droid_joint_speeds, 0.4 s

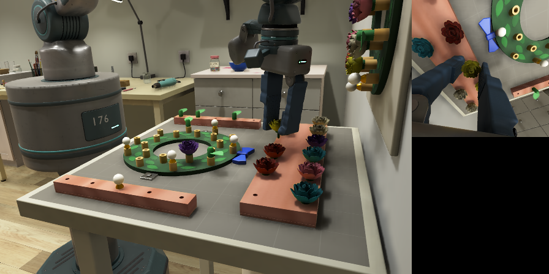R joints 6 61 57 2 66 -67, 737 -67 858, -7 4 -100, -87 49 8, 33. Torso joints 165. Camera 942 -617 1024, -52 80 -31, 84 53 -5

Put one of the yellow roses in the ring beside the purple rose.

[0.21, -0.41, 0.76, -0.03, -0.33, -0.46, 0.67, 0.000]
